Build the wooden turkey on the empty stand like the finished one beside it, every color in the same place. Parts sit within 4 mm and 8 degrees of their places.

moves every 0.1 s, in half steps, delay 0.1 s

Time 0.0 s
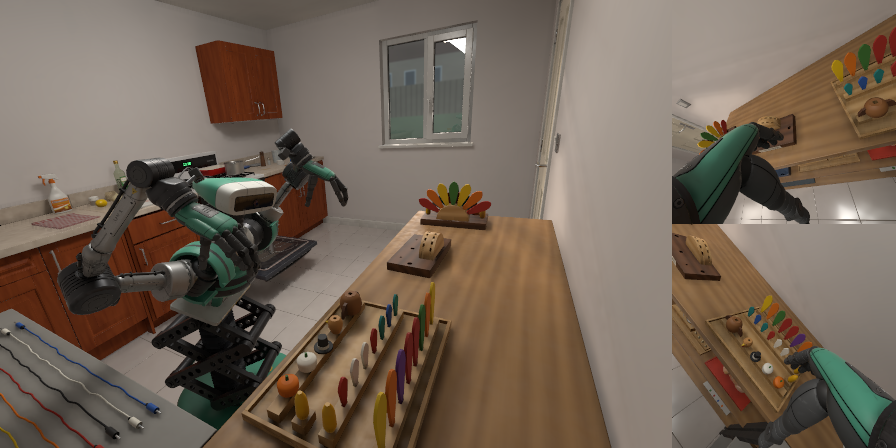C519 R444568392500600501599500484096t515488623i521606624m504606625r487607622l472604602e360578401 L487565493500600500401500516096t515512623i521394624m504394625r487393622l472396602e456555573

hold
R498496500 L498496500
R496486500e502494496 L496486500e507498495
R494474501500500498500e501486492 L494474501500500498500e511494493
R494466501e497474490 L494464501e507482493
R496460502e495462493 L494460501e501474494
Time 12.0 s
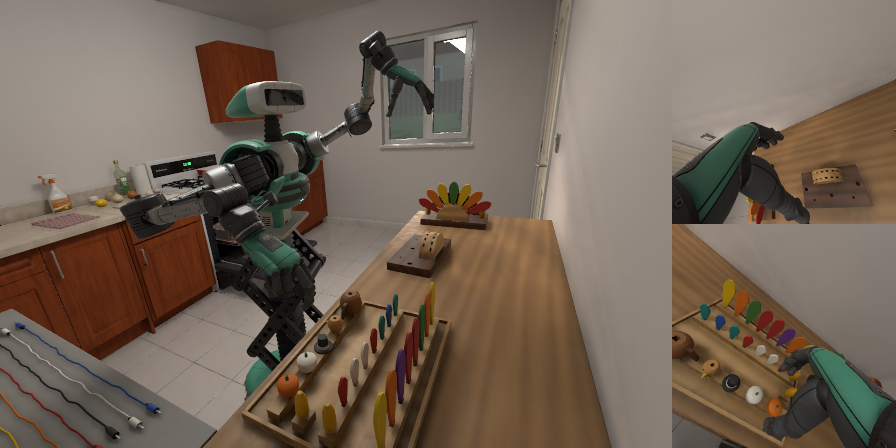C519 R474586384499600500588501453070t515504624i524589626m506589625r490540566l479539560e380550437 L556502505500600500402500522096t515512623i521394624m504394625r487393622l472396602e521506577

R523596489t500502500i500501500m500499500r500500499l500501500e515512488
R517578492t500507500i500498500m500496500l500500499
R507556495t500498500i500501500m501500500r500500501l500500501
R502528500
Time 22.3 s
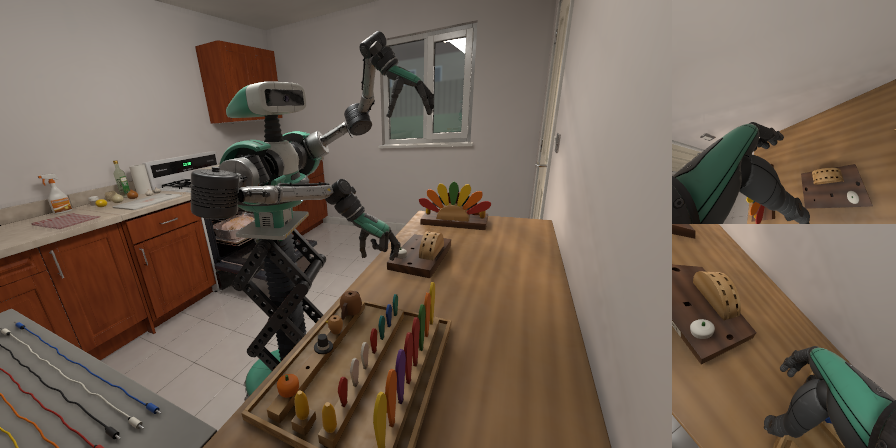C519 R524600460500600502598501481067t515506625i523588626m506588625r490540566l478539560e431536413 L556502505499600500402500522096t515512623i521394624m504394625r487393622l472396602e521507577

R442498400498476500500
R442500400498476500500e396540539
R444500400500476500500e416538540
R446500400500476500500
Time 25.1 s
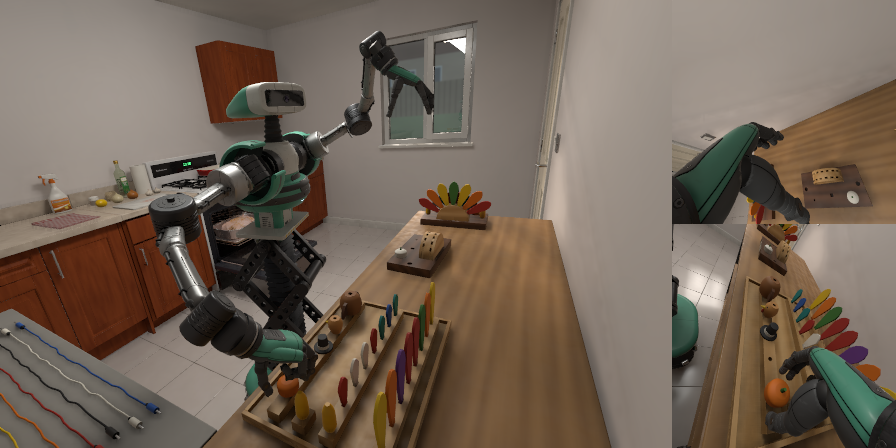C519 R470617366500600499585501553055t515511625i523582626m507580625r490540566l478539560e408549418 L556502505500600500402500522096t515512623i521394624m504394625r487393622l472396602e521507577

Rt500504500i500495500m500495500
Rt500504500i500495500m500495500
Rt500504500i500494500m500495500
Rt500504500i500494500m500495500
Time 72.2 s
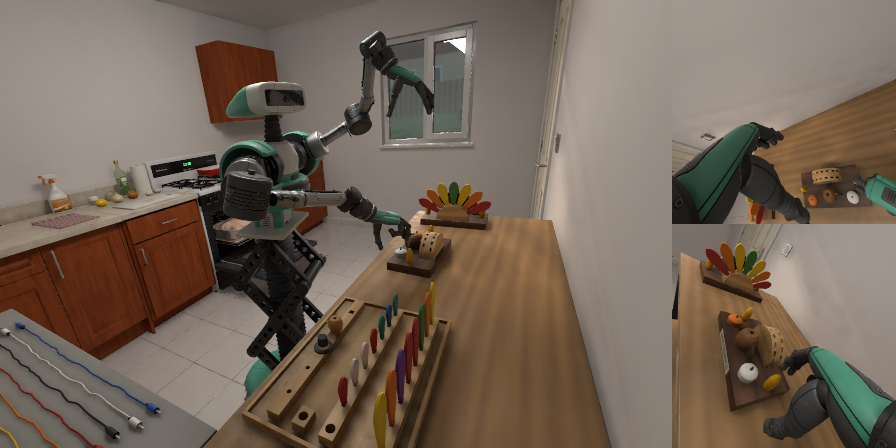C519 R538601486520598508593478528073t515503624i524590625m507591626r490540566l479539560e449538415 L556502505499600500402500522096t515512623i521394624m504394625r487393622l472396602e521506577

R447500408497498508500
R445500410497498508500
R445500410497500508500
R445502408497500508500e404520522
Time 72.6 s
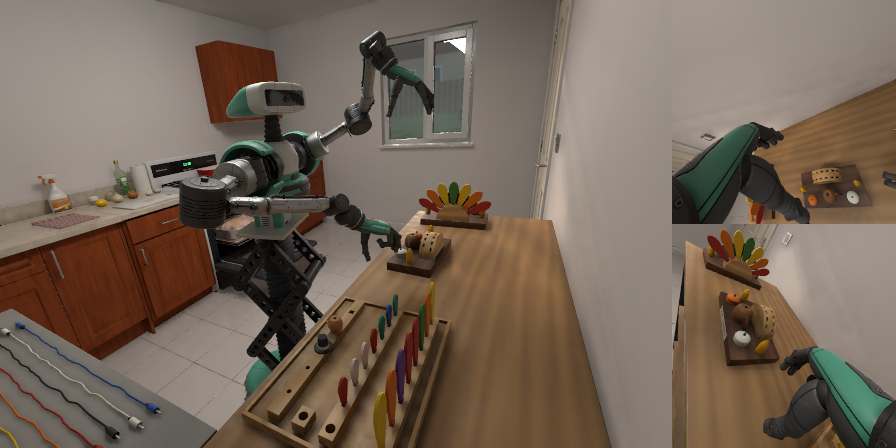C519 R527602467515599506594484529073t515503624i524590625m507591626r490540566l478539560e425539414 L556502505499600500402500522096t515512623i521394624m504394625r487393622l472396602e521506577

R447502408497500508500
R447502410497498506500
R445506408497498508500
R447506408497500508500e445516527
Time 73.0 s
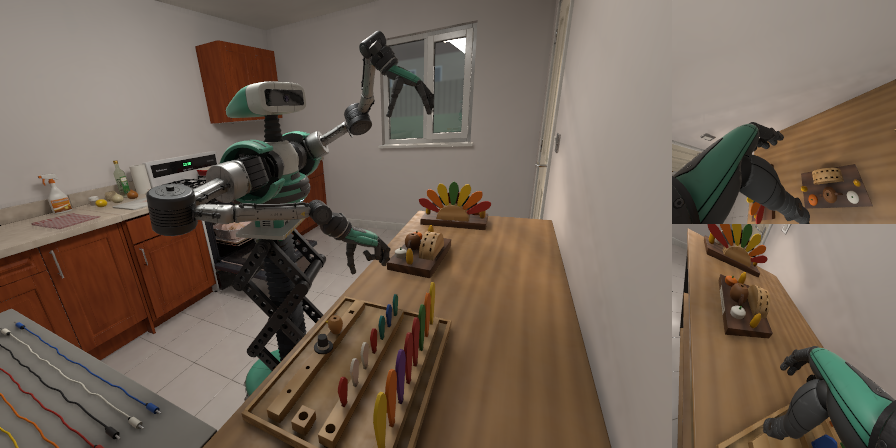C519 R515602447510599504595489529073t515503624i524590625m507591626r490540566l478539560e406543418 L556502505500600500402500522096t515512623i521394624m504394625r487393622l472396602e521506577

R447506408497500506500
R447508408497500506500
R445510410497500508500
R449512413497498508500e478510515
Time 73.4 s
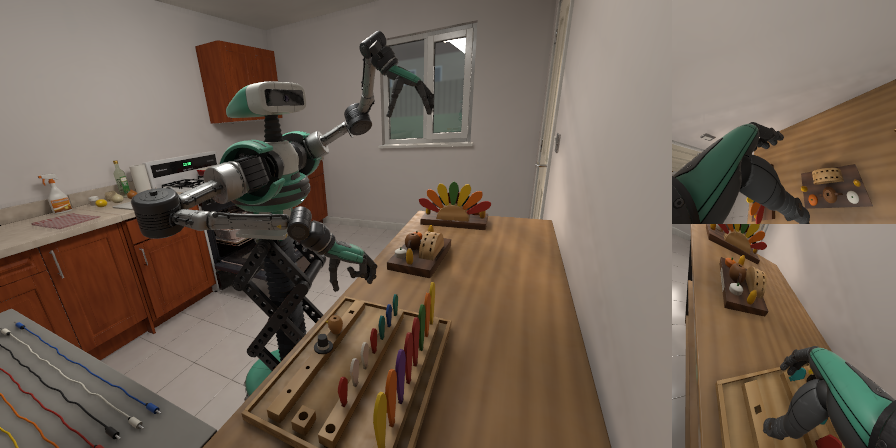C519 R503603427506600503596494529073t515503624i524590625m507591626r490540566l478539560e395546424 L556502505499600500402500522096t515512623i521394624m504394625r487393622l472396602e521506577

R454514419497498506500
R466518440497500504500
R480522464
R490514485498500502500
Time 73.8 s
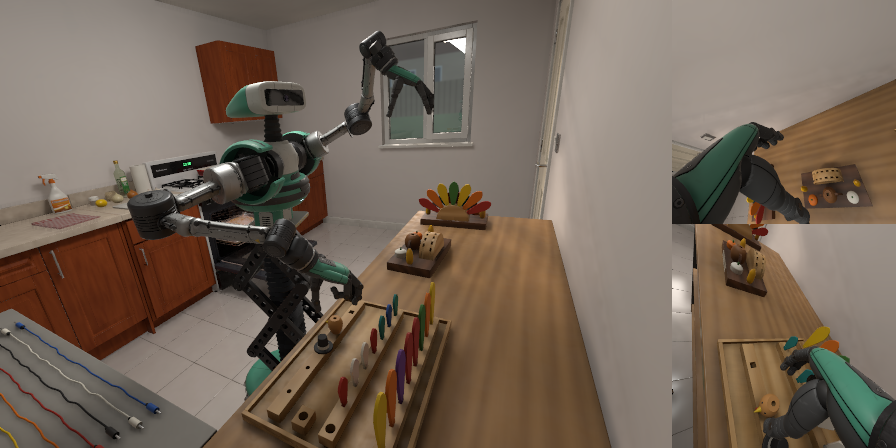C519 R493607411501600501596499529073t515503624i524590625m507591626r490540566l478539560e392547426 L556502505500600500402500522096t515512623i521394624m504394625r487393622l472396602e521506577

hold
hold
hold
R500500500
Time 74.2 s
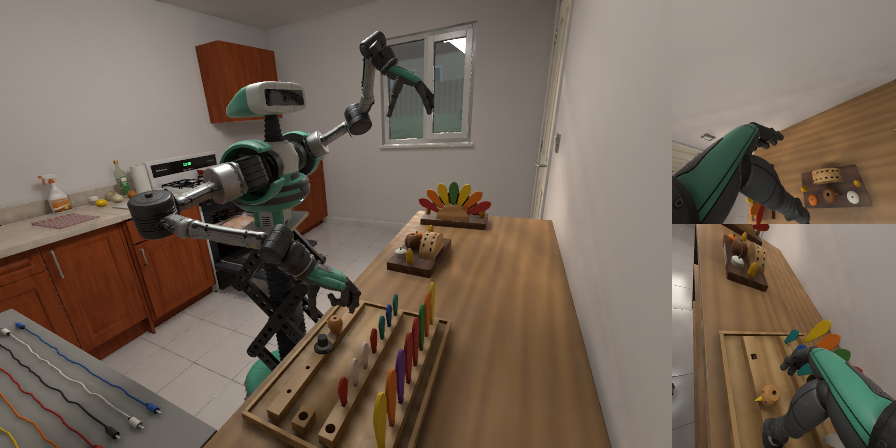C519 R492608409500600500596500529073t515503624i524590625m507591626r490540566l478539560e392547426 L556502505500600500402500522096t515512623i521394624m504394625r487393622l472396602e521506577

hold
R502506500t500505500i500495500m500495500
R504518500
R504528500500500502500t500505500i500495500m500495499
R502534500t500504500i500495500m500495500
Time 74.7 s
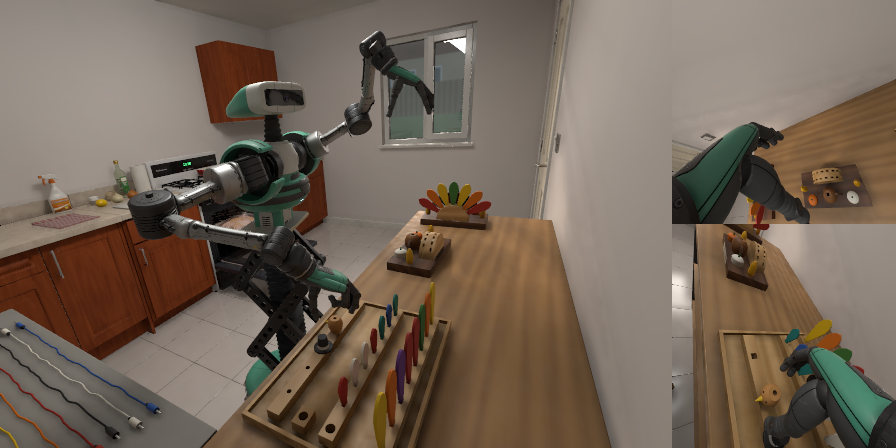C519 R492610408500600500596500529066t515506624i524587625m507587626r490540566l478539560e392547426 L556502505500600500402500522096t515512623i521394624m504394625r487393622l472396602e521506577

R502530502t500504500i500495500m500495500
R500522500t500504500i500495500m500495500
R500512500t500504500i500495500m500495500
Rt500504500i500495500m500495500
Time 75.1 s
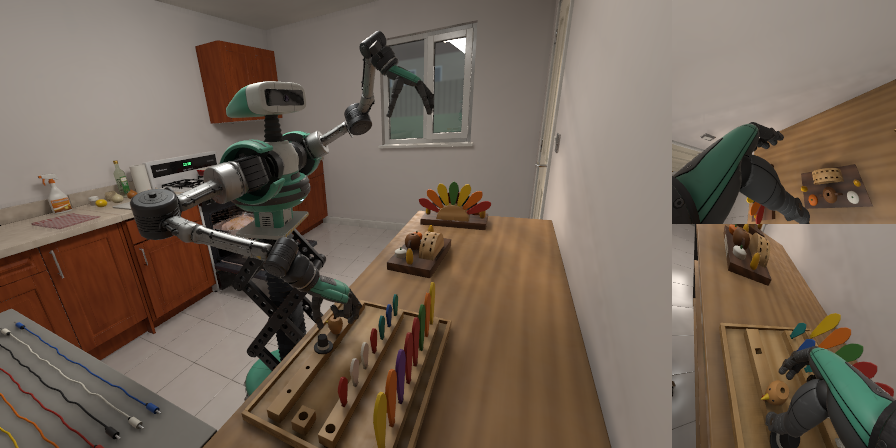C519 R493616408499600500596501529055t515511624i524581625m507581625r490540566l478539560e394547425 L556502505500600500402500522096t515512623i521394624m504394625r487393622l472396602e521506577

R500500502498500500500t500504500i500495500m500495500
Rt500504500i500495500m500495500
Rt500504500i500495500m500495500
Rt500504500i500495500m500495500
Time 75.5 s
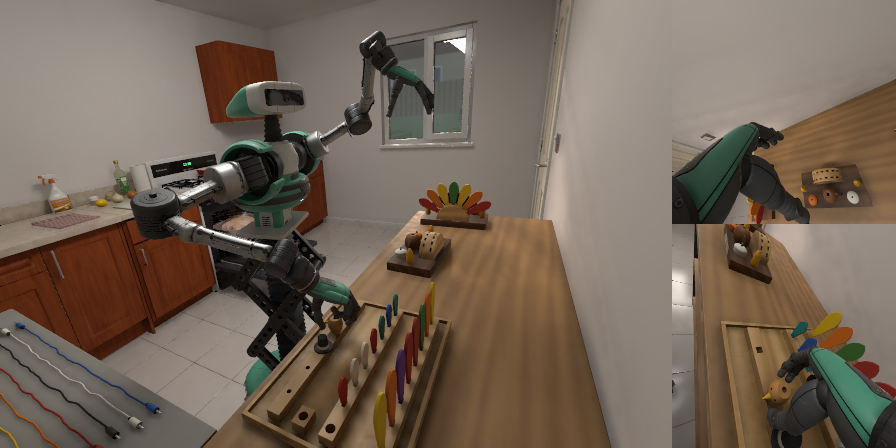C519 R493617409499600499596501529044t515515624i524575625m507575625r490540566l478539560e394546425 L556502505500600500402500522096t515512623i521394624m504394625r487393622l472396602e521506577

Rt500504500i500495500m500495500
Rt500505500i500495500m500495500
Rt500505500i500495500m500495500
Rt500505500i500495500m500495500
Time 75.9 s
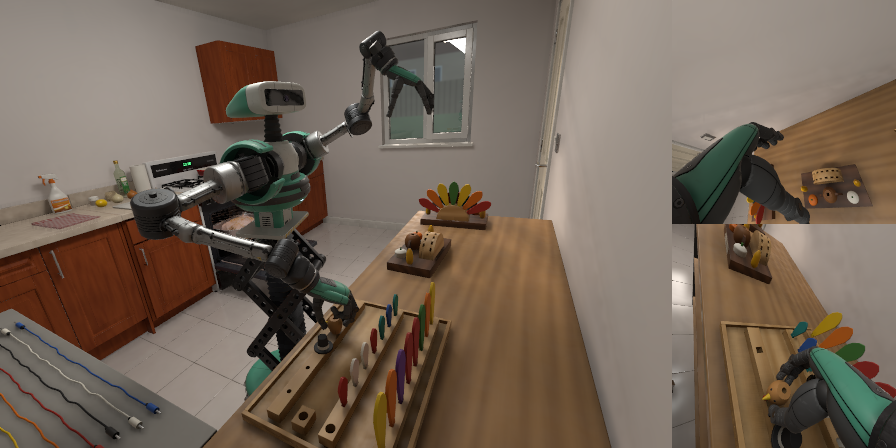C519 R493617409499600499596501529033t515520624i524568625m507569625r490540566l478539560e394546425 L556502505500600500402500522096t515512623i521394624m504394625r487393622l472396602e521506577

Rt500500499i499500500m500497500
Rt500507499i499497499m500497499r500500499l501500499
Rt501514497i499494498m499495497r500500497l501500497
Rt501519496i499491498m499493497
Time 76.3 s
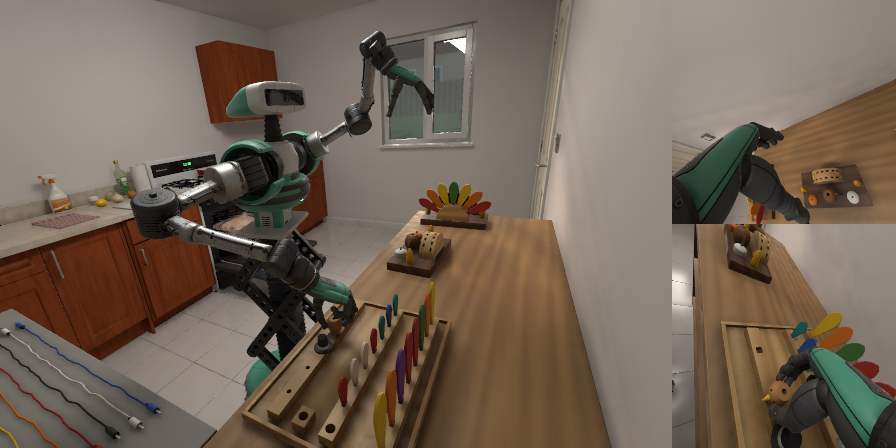C519 R493617409499600499596501529031t515521624i524567626m507566626r490540566l479539560e394546425 L556502505500600500402500522096t515512623i521394624m504394625r487393622l472396602e521506577

Ri499492498r500500497l501500497
Rt501518496i499491498m500492497r500500497l501501497
R500490500
R500474500r500500497l500500498
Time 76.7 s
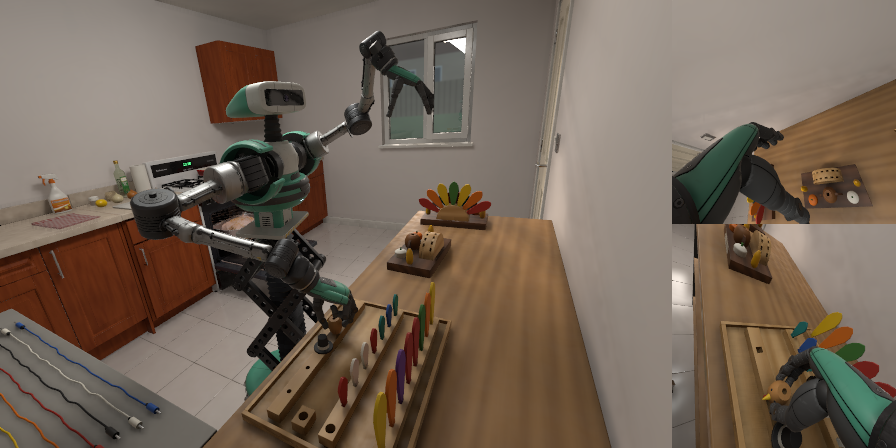C519 R493617409499600499596501529028t515523624i524566625m506566625r490540562l479539556e394546425 L556502505500600500402500522096t515512623i521394624m504394625r487393622l472396602e521506577

R505464509r500500497l500500498e493504505
R518460528e496506502
R532464550500502500500e505498495
R545474571r500501498l500501499
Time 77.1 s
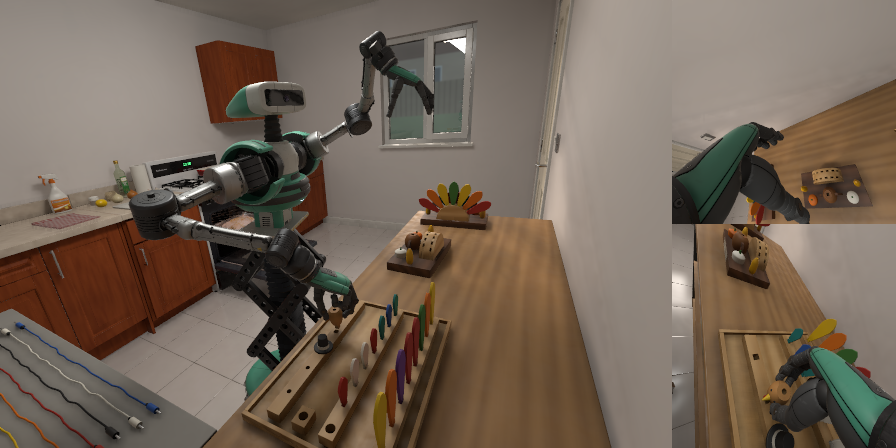C519 R494611411499600499596501529028t515523624i524566625m506565625r490540559l479540553e393547425 L556502505500600500402500522096t515512623i521394624m504394625r487393622l472396602e521507577

R553484586
R557486592
R557486592500502500500r500501499l500501499
R555486592
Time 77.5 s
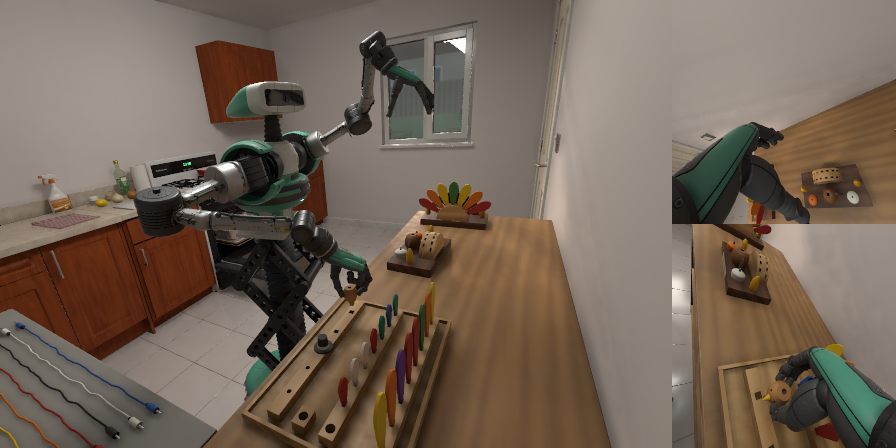C519 R505606428499600499596501528028t515523624i524566625m506565625r490541557l479541552e400544421 L556502505500600500402500522096t515512623i521394624m504394625r487393622l472396602e521506577

R555486592
R555486592502502498500r499501499
R557486590
R557486590500502500500
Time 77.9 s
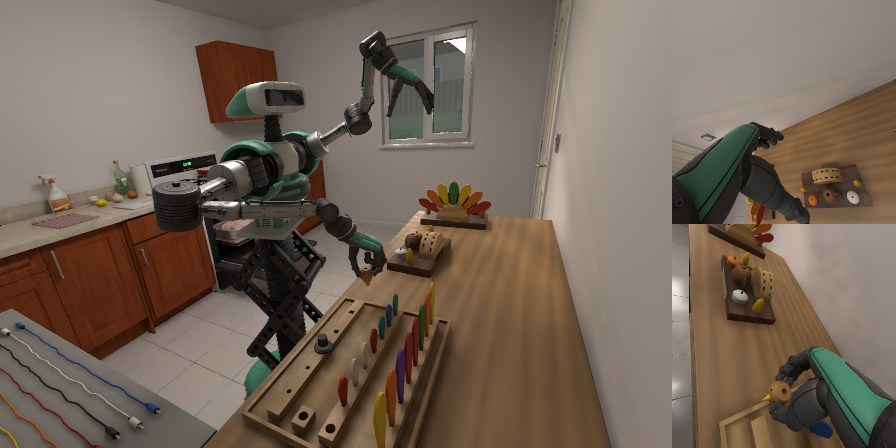C519 R517604447499600500596501528028t515523624i524566625m506565625r490541556l478541551e414540415 L556502505500600500402500522096t515512623i521394624m504394625r487393622l472396602e521506577

R555486592500502500500
R555486592e606478497
R557486590500502498500e607472505
R557484590e611474517
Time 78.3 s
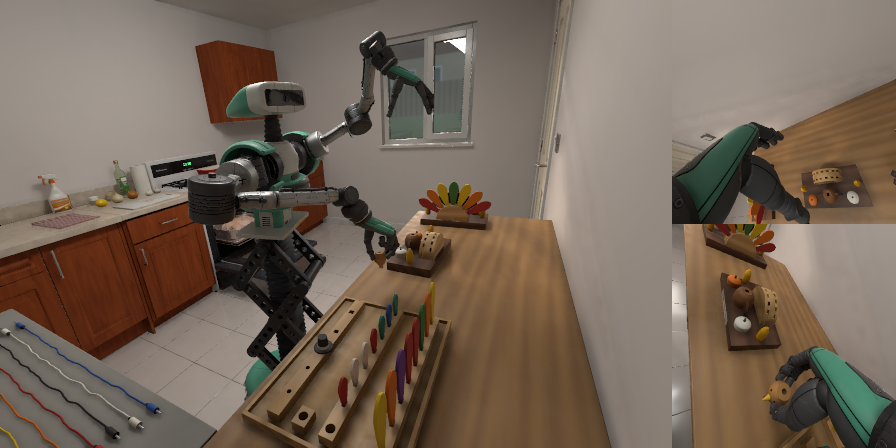C519 R529601467499600500596501527028t515523624i524566625m506565625r490542556l478541551e436537413 L556502505500600500402500522096t515512623i521394624m504394625r487393622l472396602e521506577

R557486590e610480527
R555486592500502500500e607478533
R557486590
R555486590500502498500
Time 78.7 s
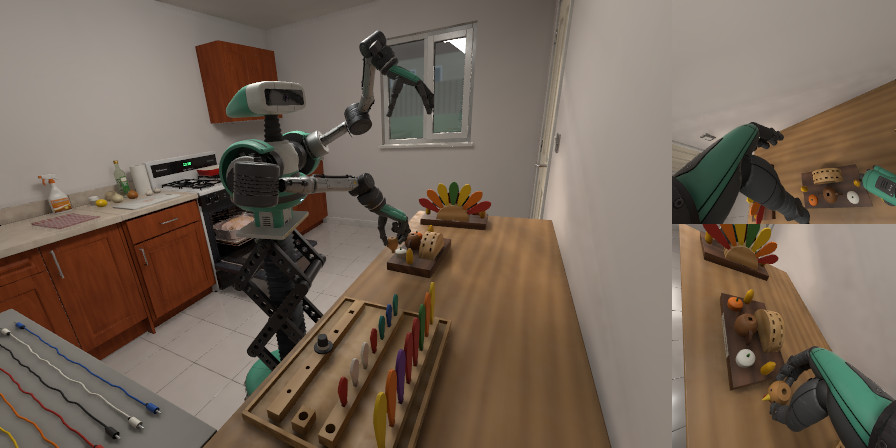C519 R541598486499600500597501526028t515523624i524566625m506565625r490542556l478541551e460531419 L556502505500600500402500522096t515512623i521394624m504394625r487393622l472396602e521506577

R557482592
R555486592
R555488588500502500500e581490573
R553490584e569492570
